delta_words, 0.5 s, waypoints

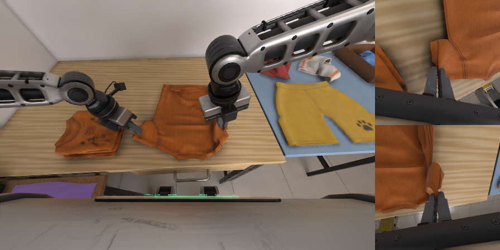R 110 329 212, 22 98 2, 95 -21 23, 5. L -184 398 225, 33 94 0, 84 -29 -45, 5. Base. Head 0 58. Camera 1233, 0 85 53, 100 0 0

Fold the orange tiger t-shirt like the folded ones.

R left 36 near 2 tipaway 2 cw 11 tipright 5 open 2 L up 1 tipright 1 open 2 B500500500 E500499
